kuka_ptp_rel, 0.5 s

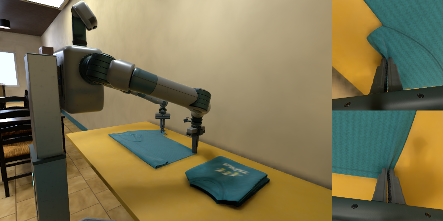R joints 72 33 -96 76 -102 70 -44, 673 -244 814, 0 0 -100, 100 1 0, 4. L joints 77 17 -108 45 -84 66 -93, 768 222 815, 0 0 -100, -85 52 0, 4. Torso joints 800. Base. Camera -206 -978 1293, 63 75 -18, 77 -64 3

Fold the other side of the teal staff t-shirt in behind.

R: PTP_REL {A1 0.71, A2 1.36, A3 -0.04, A4 3.37, A5 -1.61, A6 -0.31, A7 2.37}
R: GRIP(0.0)
L: PTP_REL {A1 2.90, A2 2.62, A3 -1.23, A4 7.61, A5 -2.03, A6 -0.07, A7 5.89}
L: GRIP(0.0)
